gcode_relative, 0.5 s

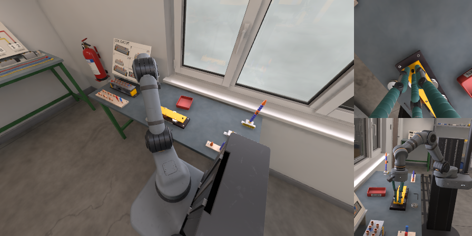R 479 -378 56, 1 0 -100, 21 -98 0, 19. Base. Head -59 49. Camera -20 102 670, 34 -56 -75, -86 -51 0

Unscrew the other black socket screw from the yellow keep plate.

G91 G1 X0.2 Y0.4 Z-0.1 A0.2 B-0.2 C-19.4 S0.0
